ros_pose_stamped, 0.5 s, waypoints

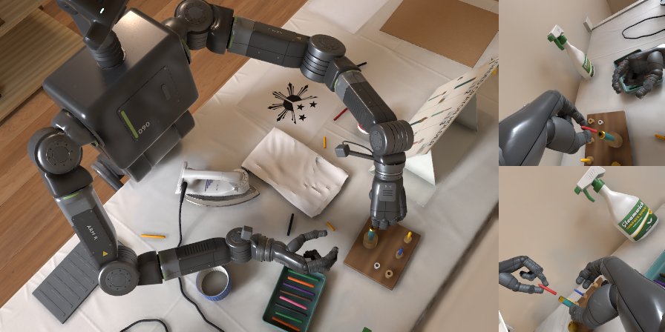R 542 59 119, 40 92 0, 92 -40 -1, 35, tips 15 22 124, 24 72 125, 6 72 125, -10 40 66, -22 39 60. L 610 161 176, 0 0 -100, -56 83 0, 0, tips 15 -36 124, 16 -55 125, 6 -44 69, -10 -41 62, -21 -40 55. Base. Camera 794 -282 1270, -41 29 -86, 75 65 -14
right_pose: {position: {x: 0.5423, y: 0.0593, z: 0.1190}, orientation: {x: -0.593, y: -0.384, z: -0.591, w: 0.389}}
right_gripper: {position: 0.0354}
right_thumb: {thumb_x: 0.0151, thumb_y: 0.0217, thumb_z: 0.1243}
right_index: {index_x: 0.0237, index_y: 0.0722, index_z: 0.1254}
right_middle: {middle_x: 0.0060, middle_y: 0.0719, middle_z: 0.1253}
right_ring: {ring_x: -0.0100, ring_y: 0.0403, ring_z: 0.0661}
right_little: {little_x: -0.0216, little_y: 0.0390, little_z: 0.0600}
left_pose: {position: {x: 0.6101, y: 0.1610, z: 0.1757}, orientation: {x: -0.295, y: 0.955, z: 0.000, w: 0.001}}
left_gripper: {position: 0.0000}
left_thumb: {thumb_x: 0.0154, thumb_y: -0.0363, thumb_z: 0.1242}
left_index: {index_x: 0.0161, index_y: -0.0552, index_z: 0.1254}
left_middle: {middle_x: 0.0063, middle_y: -0.0438, middle_z: 0.0689}
left_ring: {ring_x: -0.0096, ring_y: -0.0409, ring_z: 0.0616}
left_little: {little_x: -0.0212, little_y: -0.0403, little_z: 0.0551}
base: {forward: 0.0000, left: 0.0000, turn_left: 0.000}

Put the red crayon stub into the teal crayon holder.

right_pose: {position: {x: 0.5425, y: 0.0591, z: 0.1189}, orientation: {x: -0.593, y: -0.384, z: -0.591, w: 0.389}}
right_gripper: {position: 0.0355}
right_thumb: {thumb_x: 0.0152, thumb_y: 0.0208, thumb_z: 0.1243}
right_index: {index_x: 0.0237, index_y: 0.0717, index_z: 0.1255}
right_middle: {middle_x: 0.0060, middle_y: 0.0721, middle_z: 0.1254}
right_ring: {ring_x: -0.0093, ring_y: 0.0404, ring_z: 0.0661}
right_little: {little_x: -0.0211, little_y: 0.0398, little_z: 0.0597}
left_pose: {position: {x: 0.6075, y: 0.1622, z: 0.1691}, orientation: {x: -0.283, y: 0.959, z: 0.000, w: 0.001}}
left_gripper: {position: 0.0006}
left_thumb: {thumb_x: 0.0160, thumb_y: -0.0405, thumb_z: 0.1231}
left_index: {index_x: 0.0165, index_y: -0.0514, index_z: 0.1242}
left_middle: {middle_x: 0.0062, middle_y: -0.0437, middle_z: 0.0687}
left_ring: {ring_x: -0.0097, ring_y: -0.0411, ring_z: 0.0615}
left_little: {little_x: -0.0209, little_y: -0.0403, little_z: 0.0550}
base: {forward: 0.0002, left: -0.0002, turn_left: 0.000}
